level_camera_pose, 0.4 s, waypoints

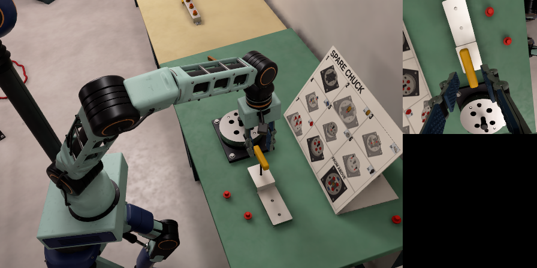R 65 842 681, 1 100 0, -96 1 -28, 43. Base. Camera 1015, -9 75 66, 99 12 0
R516710420501600500404501472043 B500500500

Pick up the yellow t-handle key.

R516712420501600501404501472040
